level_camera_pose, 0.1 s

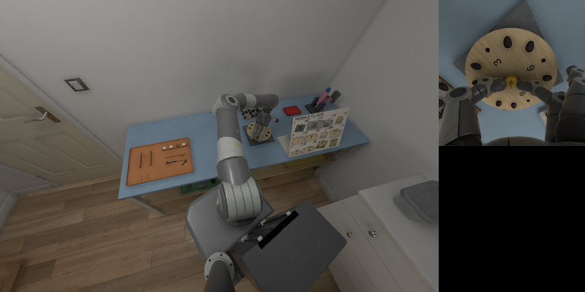R 314 883 734, 0 100 0, -42 0 -91, 17, tips 0 -22 158, 30 111 167, 0 18 160, -30 111 167. Base. Head -34 57. Camera 940, 0 83 55, 100 0 0
R578721434500600500458500409017t500500500i500500500m500500500r500500500 B500500500 E500500

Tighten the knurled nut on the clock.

R578721434500600500462500408022t500497500m500503500 E501500
